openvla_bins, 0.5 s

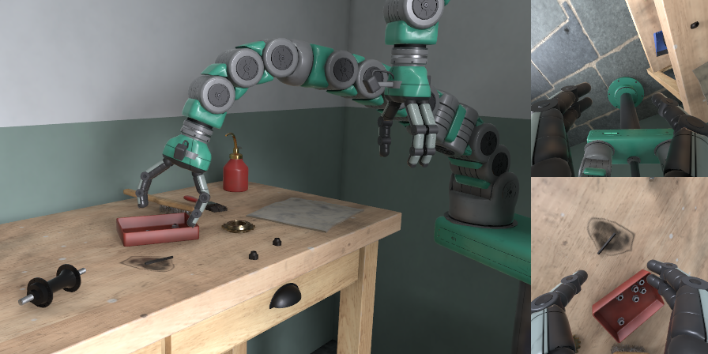R -192 62 1021, -36 93 2, -93 -36 0, 84, tips 0 -54 146, 12 46 146, -12 47 147. L 236 -42 905, -2 98 19, -32 -19 93, 85, tips 0 55 146, 12 -47 147, -12 -47 147. Camera 357, 2 -98 -20

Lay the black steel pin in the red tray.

130 134 123 118 156 127 94 128 139 120 128 113 118 128 112 116 95 149 133 129 101 122 96 128 117 121 128 143 117 128 143 117
